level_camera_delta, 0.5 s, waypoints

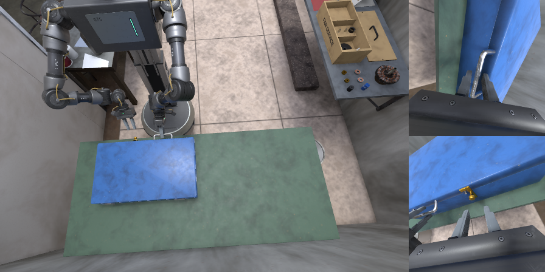R -495 1194 487, 18 72 -67, -98 20 -4, 33. L -299 1218 444, 3 69 -72, 3 -72 -69, 24. Base. Camera 1333, -3 94 34, 100 3 0

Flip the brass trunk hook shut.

R497498501501501499500 L501470531501500501500 B500500500
